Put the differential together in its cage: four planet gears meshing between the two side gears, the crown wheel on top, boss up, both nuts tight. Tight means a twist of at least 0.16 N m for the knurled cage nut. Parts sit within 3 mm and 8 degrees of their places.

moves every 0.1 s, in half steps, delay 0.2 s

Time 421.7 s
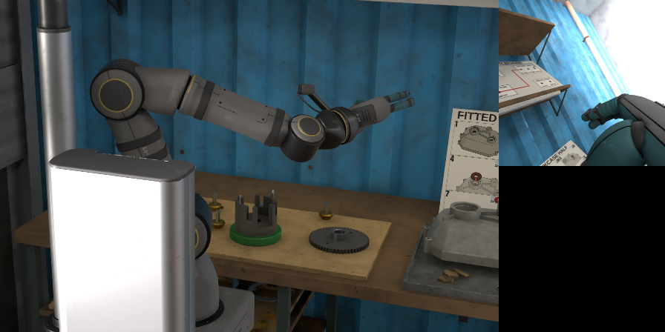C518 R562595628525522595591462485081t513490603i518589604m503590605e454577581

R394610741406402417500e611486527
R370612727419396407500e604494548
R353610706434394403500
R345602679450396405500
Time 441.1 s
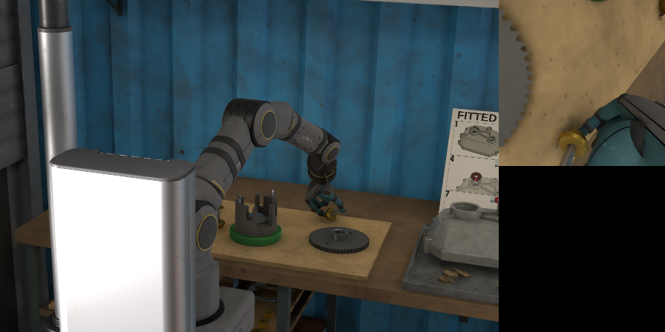C518 R553682714564573524428545552025t513513604i513563605m505537560e502605631

Rm500500497
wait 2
R500490500m501500498
R498476500500500502500
R496444497497498506500
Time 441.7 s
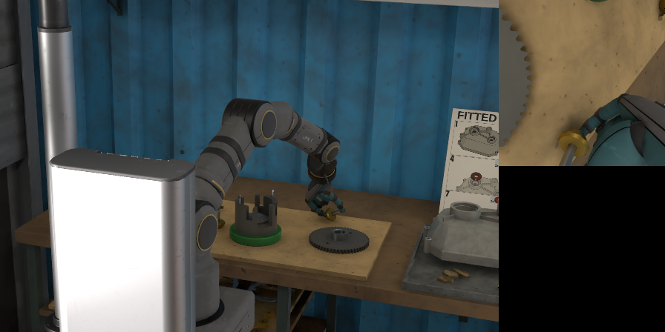C518 R553682714564573524428545552025t513513604i513563605m505537556e502605631

R491412493494498513500m500500498
R482388483489496519500
R473378476486496526500e492480487
R459378463483494532500
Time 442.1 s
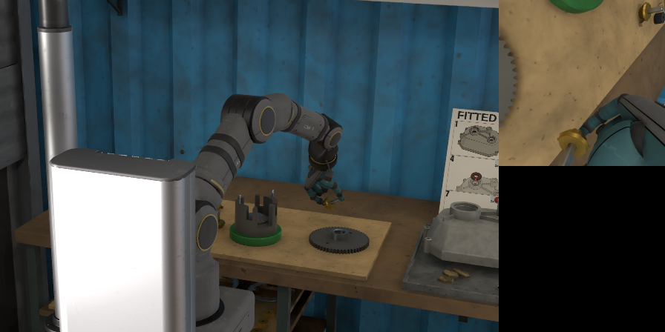C518 R551670713559578523425542550025t513513604i513564605m506537554e501602629

R444386455480494535500
R426408440480492541500
R414432430477490543500
R409466423479490545500
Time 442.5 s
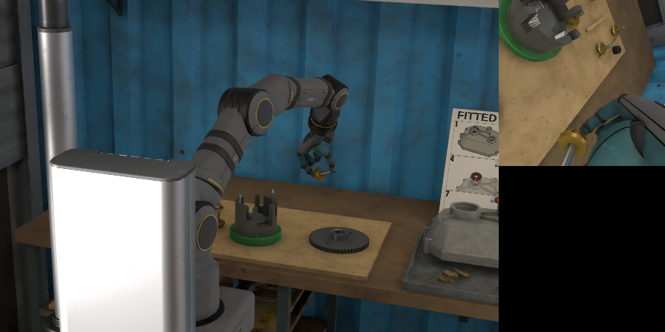C518 R542651706541590516416531543025t513513604i513564605m506537554e500597626

R406496425479490545500
R412524430479490543500
R421540437481492542500
R441542452485494532500
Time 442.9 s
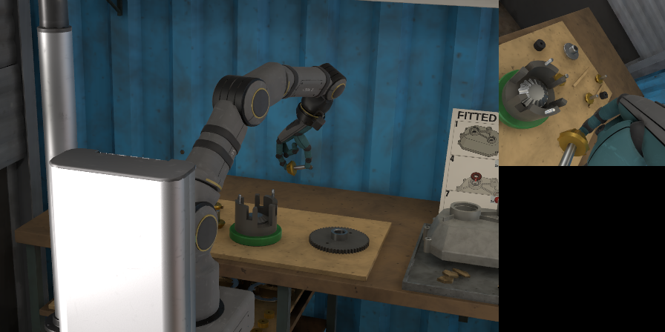C518 R525648693516598507407513536025t513513604i513564605m506537554e498591620

R460534468490496523500
R480520483494496513500
hold
hold
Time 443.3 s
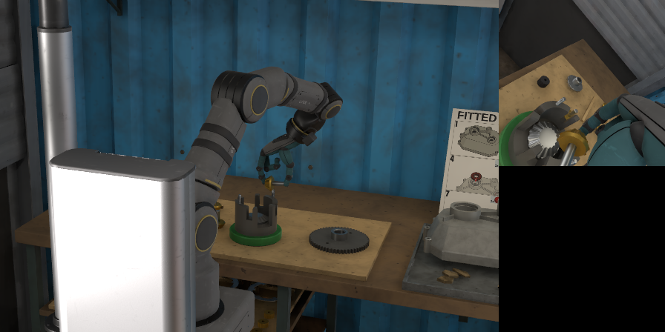C518 R516654686501600500405501532025t513513604i513564605m506537554e498590618

R500500500
hold
R500502500
R500512500502502502500
R500524498501504504500
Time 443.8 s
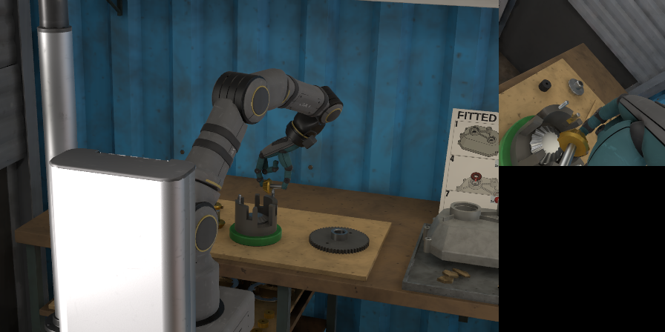C518 R516655686500600500405500531025t513513604i513564605m506537554e498590619

R500536498503506507500
R500544498503506509500
R500548498
R502548500
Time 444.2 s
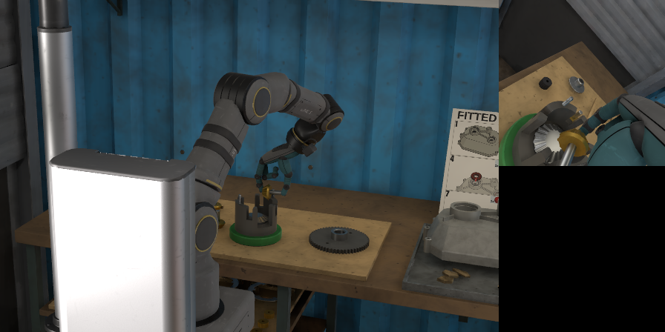C518 R516660686496600501406496534025t513513604i513564605m506537554e499591619

R500542500
R500536500
R500526500
R500518500
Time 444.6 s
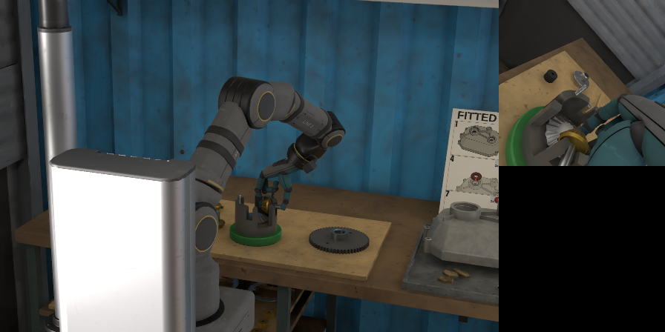C518 R516668686495600501406495535025t513513604i513564605m506537554e501593621

R500508500
hold
hold
hold
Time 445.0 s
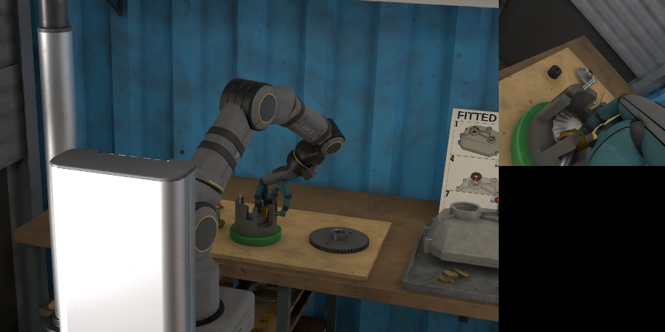C518 R516671686495600502406495535025t513513604i513564605m506537554e502594621

Rt500506499i500494499
Rt500499500i500499500
Ri500501500
Rt500499500i500502500
Rt500499500i500502500
R500500500t500498500i500503500
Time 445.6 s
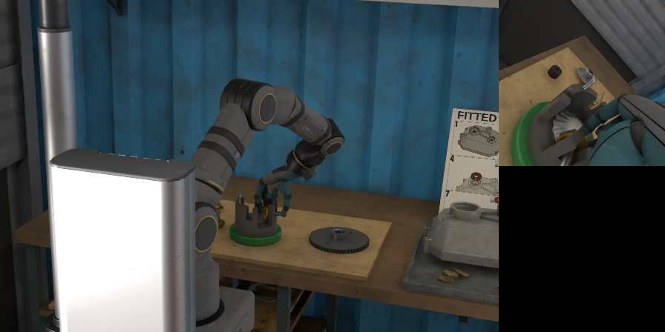C518 R516671686495600502406495535028t513511604i513565605m506537554e502594621

Rt500496500i500505500m500500503
Rt500497500i500504500m500500505
Rt500499500m500499506
Rm500500505
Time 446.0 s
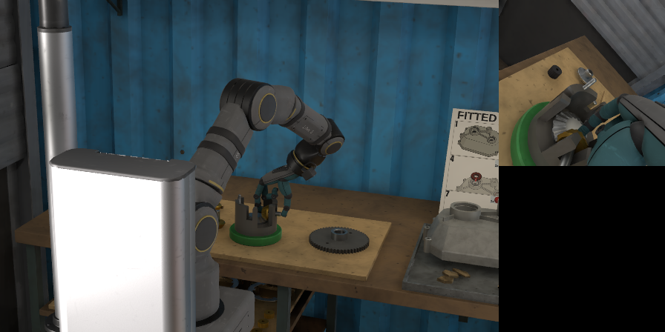C518 R516671686495600502406495535032t513508604i513569605m506537555e502594621

R502492500m500500504
R502480500
R502460500
R500440500
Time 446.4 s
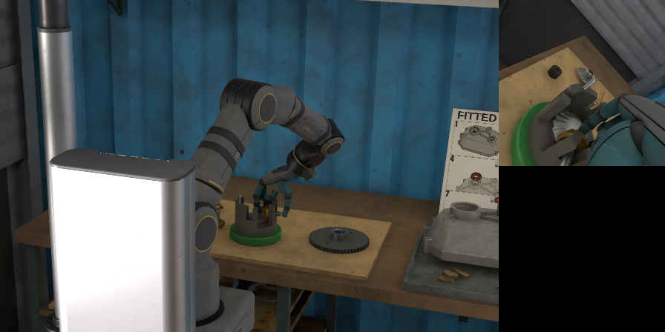C518 R516670686495600502406495535033t513508604i513570605m506537561e501593621

R489428506502504498500
R473426520507512495500
R445434540516522490500
R418446562524534488500
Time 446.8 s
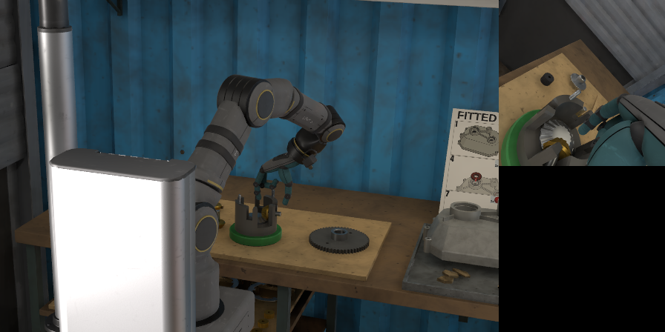C518 R515660687496600502407495536033t513508604i513570605m506537562e499589618

R395460577528540488500
R388472584532542489500
R385484588532540489500
R383496589534542491500
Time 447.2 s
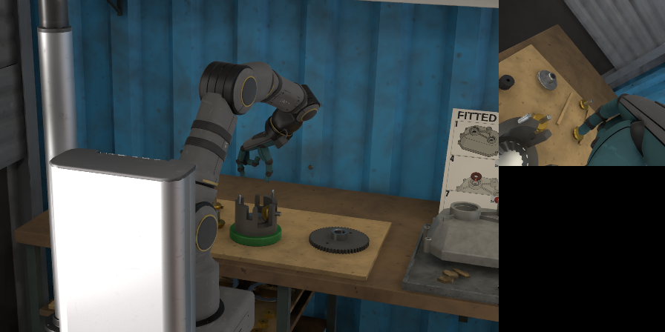C518 R501651698505599516415496553033t513508604i513570605m506537562e488582612

R381508591537542494500
R381520591539542494500
R399526576535536495500
R432526550525526496500e498512526
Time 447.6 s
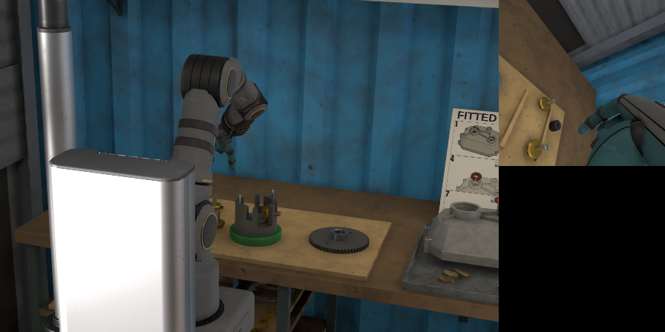C518 R481651714516593533430487570033t513508604i513570605m506537562e481581611

R459530528517516496500
R475526518510510498500
R481518515508508499500e592538522
R483506518510508502500
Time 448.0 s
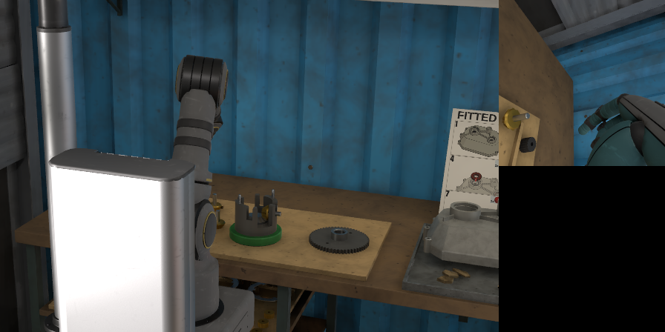C518 R469656723524587543441478577033t513508604i513570605m506537562e485583616

R483502518512510502500
R479504519514508502500
R477510519512508502500
R477516519514510502500
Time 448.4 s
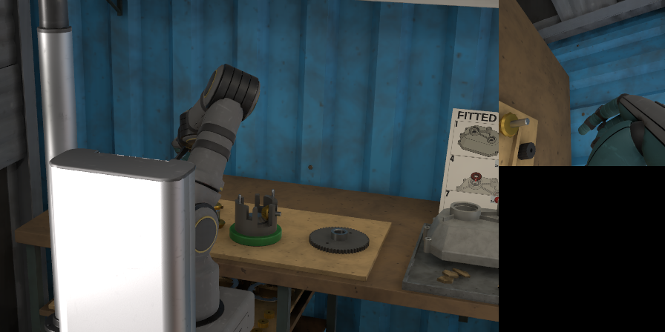C518 R466658726526585546445474579033t513508604i513570605m506537562e497590620

R466540525522518501500
R457562532530524503500
R457566530530522503500e509596574
R469550519526516502500
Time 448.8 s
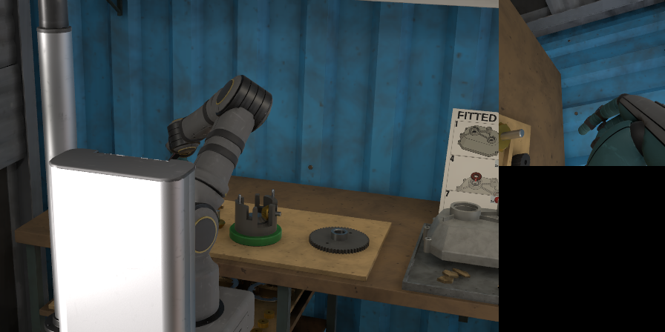C518 R462662730530580552452466581033t513508604i513570605m506537562e501600628

R485530508
R494514501508504501500
hold
hold
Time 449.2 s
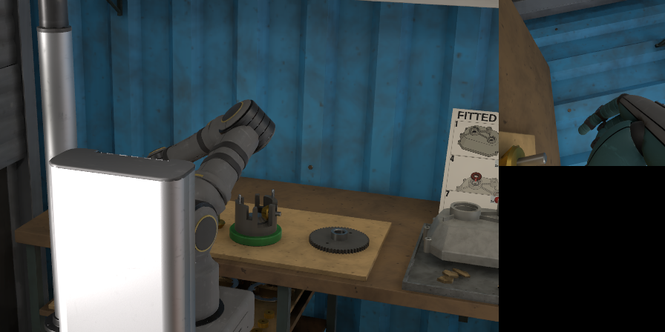C518 R457670734534573559460455579033t513508604i513570605m506537562e501610635

hold
R499514504
R498528510
R490528523
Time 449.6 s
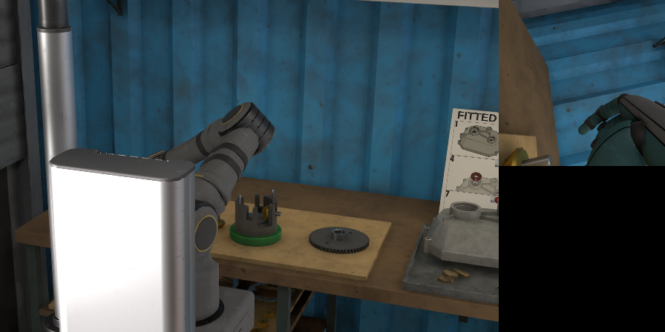C518 R456671734534573559460454579033t513508604i513570605m506537562e501610635

R485518534
R480506541
R479502543
R482500536
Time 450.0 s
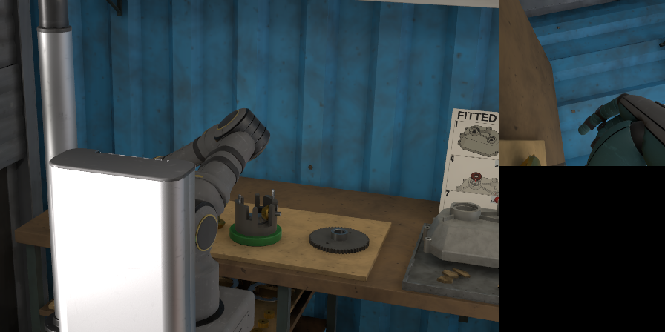C518 R454675739534573559460454579033t513508604i513570605m506537562e498615639

R488498524
R500492502500500500500
R511486483e516488490
R517488468e527482482
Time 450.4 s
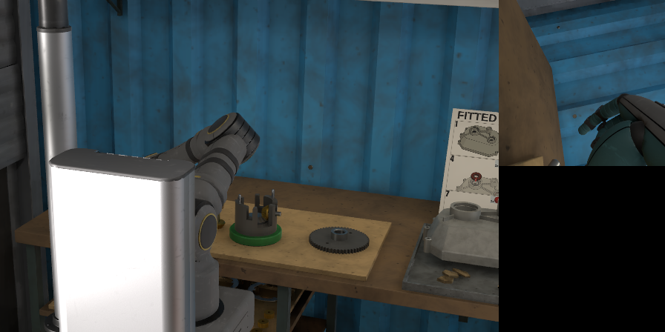C518 R452675744534573559460454580033t513508604i513570605m506537562e494617641

R520494463
R517508468
R511516479
R507514491
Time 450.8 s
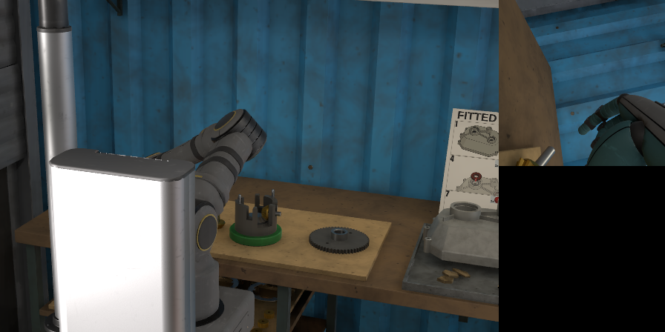C518 R454674738534573559460454579033t513508604i513570605m506537562e498614639

R503508496
hold
hold
hold
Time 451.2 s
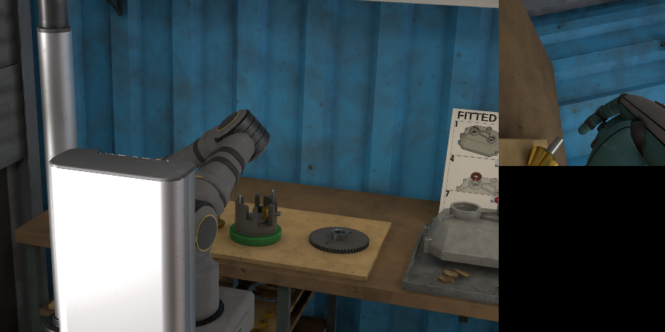C518 R455676737534573559460454580033t513508604i513570605m506537562e499614638

R502506502500504500500
R503512505500508500500
R501522506500510500500
R499528508500508500500
R499526506
R499520504
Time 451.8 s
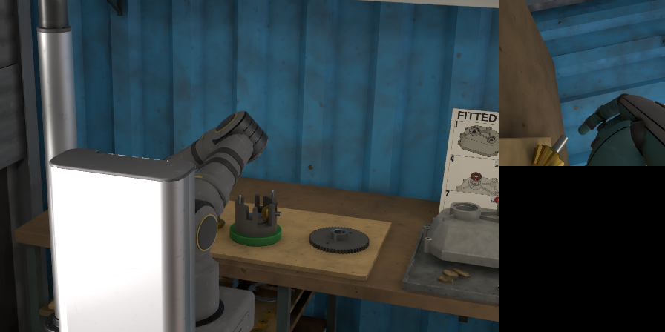C518 R455679738537573558463454581033t513508604i513570605m506537562e497617640

R502510502
hold
hold
Rt501503500i500497500
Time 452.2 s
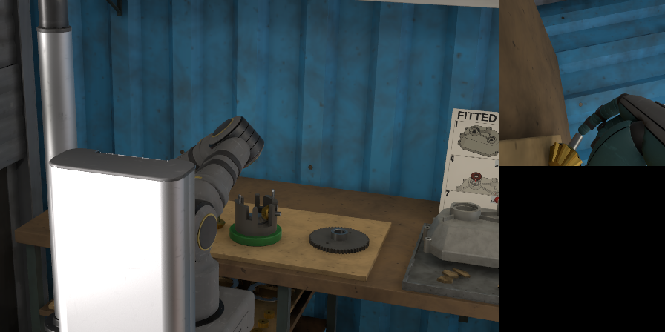C518 R455682739538573557464454582033t512508604i513570605m506537562e496619641

Rt501506500i500495500
Ri500495500
Rt500505500i500495500
Rt500499500i500495500
Rt500501500i500498500
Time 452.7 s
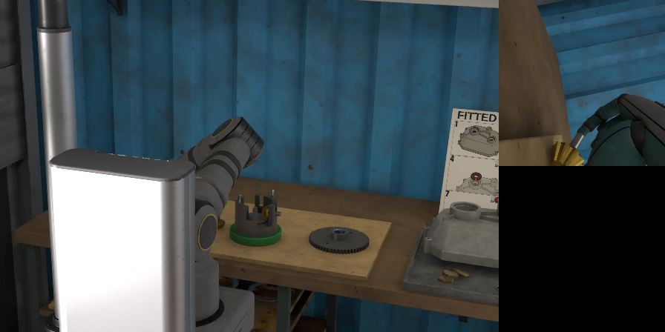C518 R455682739538573557464455582027t513512604i513566605m506537562e496619641

Rt501506499i501495499m500500499
Rt501512499i501492499m500500497
Rt501512499i501490499
Rt501512499i501489499m500500497
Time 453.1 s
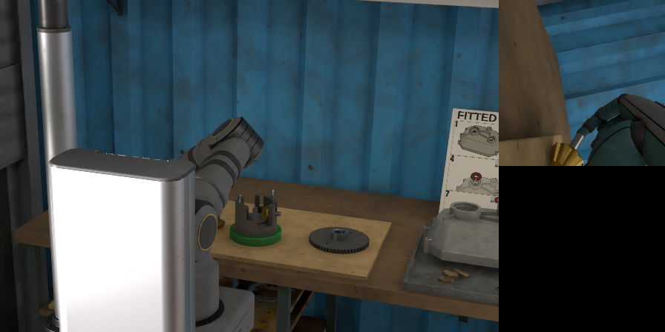C518 R455682739538573557464454582026t513512604i513564605m506537561e496619641

Ri501489498m500500497
hold
Rt500512498m500500497
hold
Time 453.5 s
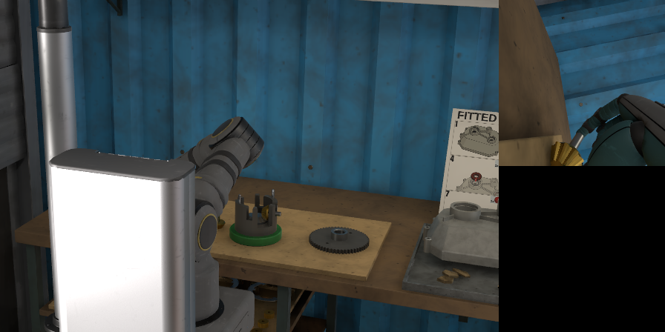C518 R455682739537573557464454582025t513513604i513564605m506537557e496619641

hold
R502488500m500500498
R507470497497502504500e507484491
R518436489492508511500e518458476
R536408477486514522500m500501499e529434458
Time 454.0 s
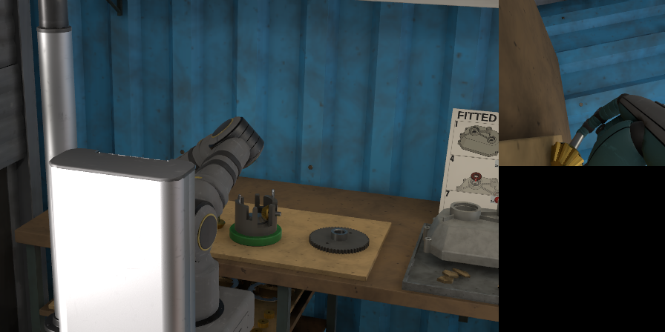C518 R455681739537573557464454582025t513513604i513564605m506537554e496618641

R561394459481522531500e540416435
R583396444476526537500e547410416
R602412431474528537500e549416404
R611430422472528536500e546426398
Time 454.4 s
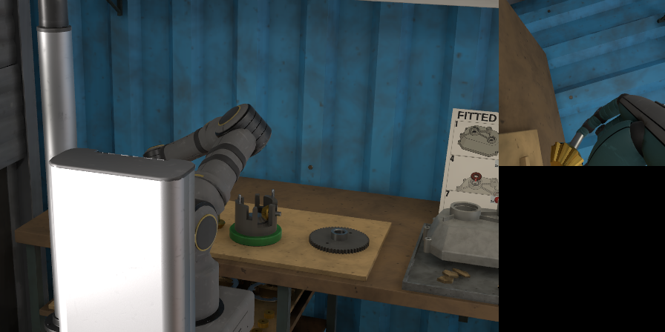C518 R462667734532582548478457588025t513513604i513564605m506538553e503605631

R618450417473530534500e542440395
R622464414471530532500e538454397
R627478412471530530500e537470401
R627488412469530528500e540486409
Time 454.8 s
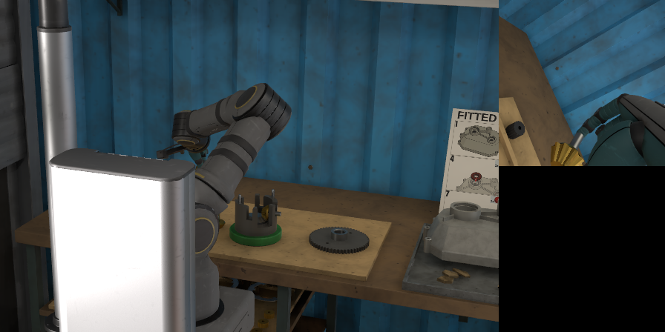C518 R480656720519593530502469595025t512513604i513564605m506538553e510594613

R620496415470530526500e540500421
R611502424470528524500
R586504440475522518500
R561504457480516513500
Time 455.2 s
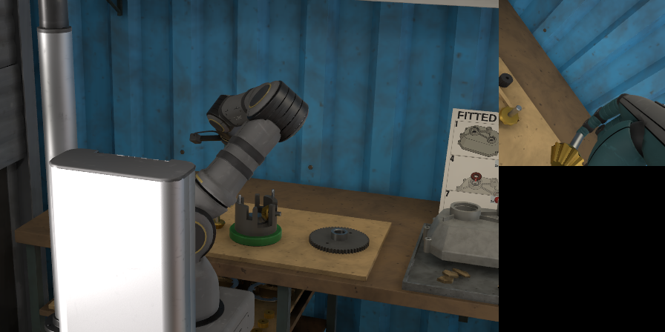C518 R501654704507599511522488597025t512513604i513564605m506538553e517593599

R534502477489510506500
R516502490
hold
hold
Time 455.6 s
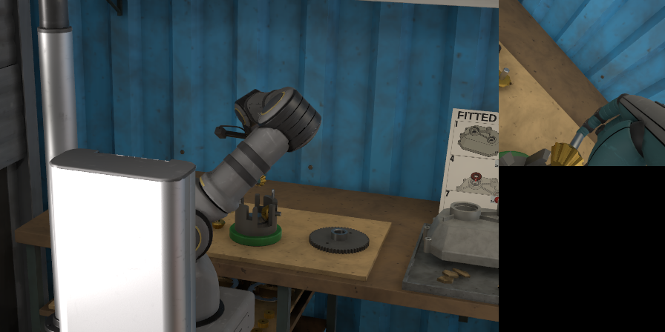C518 R510654697500600501531499595025t512513604i513564605m506538553e520594595

hold
R500510500498498500500t502511498
R500524500496494501500
R500540502496492501500
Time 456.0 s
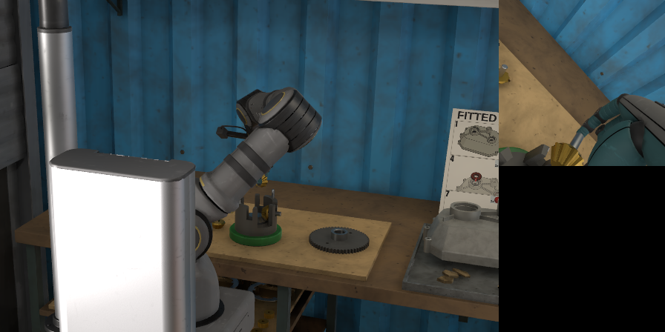C518 R510655697500600500532500595025t512513604i513564605m506538553e520594595

R500548502496490501500
R500550500
R502546500
R500540500
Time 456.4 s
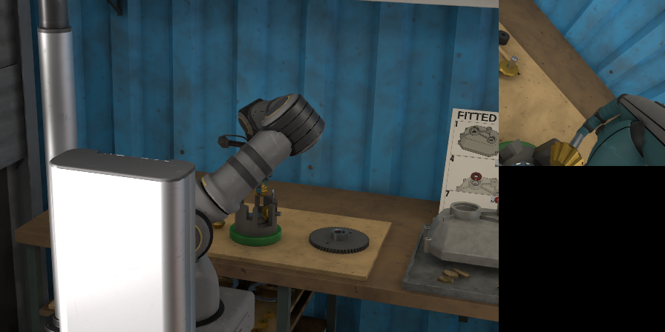C518 R510663697500600497527503596025t513513604i513564605m506538553e522597597

R502536500
R500528500
R500520500
hold
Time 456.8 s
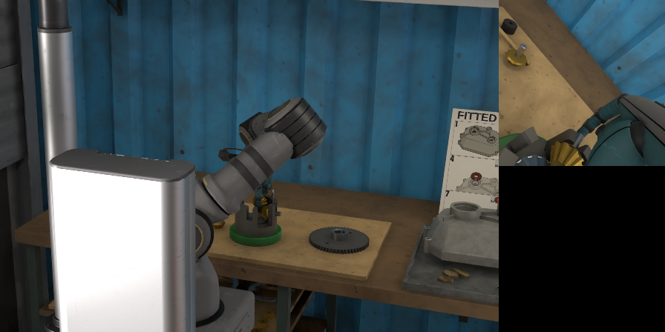C518 R510669697500600497527503596025t513513604i513564605m506538553e523599599

R500504500
hold
hold
hold
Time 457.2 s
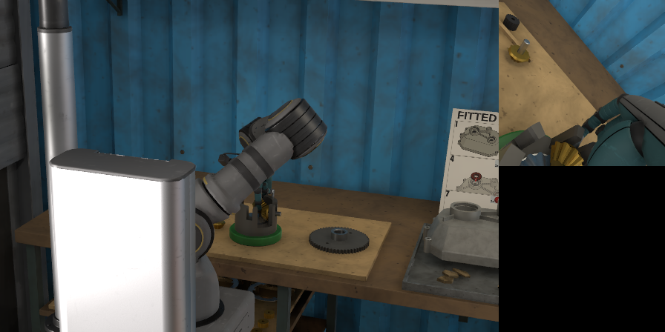C518 R510671697500600497527502596025t513513604i513564605m506538553e523599599

hold
Rt500506499i500494499
Rt499500500i500499500
Rt500499500i500501500
Rt500499500i500502500
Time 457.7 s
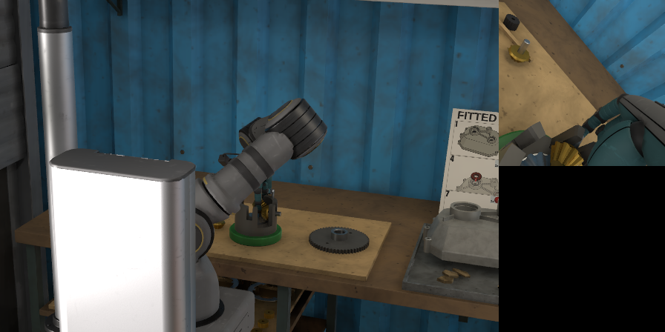C518 R510671697500600497527502596026t513513604i513564605m506538553e523599599

Rt500498500i500502500
Rt500497500i500503500
Rt500496500i500503500
Rt500498500i500503500m500499503
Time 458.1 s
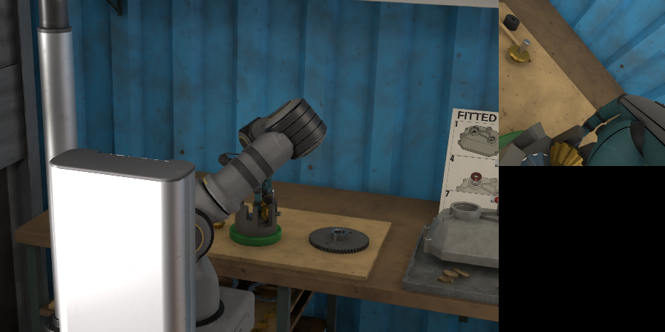C518 R510671697500600498527502596029t513511604i513567605m506538553e523599599

Rm500499506
Rm500499506
R500492500i500501500m500500505
R500478500m500500504
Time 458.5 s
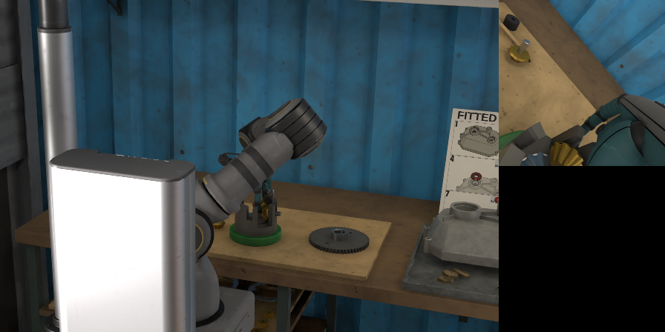C518 R510671697500600497527502596033t513508604i513570605m506537557e523599599

R500458500
R500436500
R485430504493494491500
R460434508483486477500
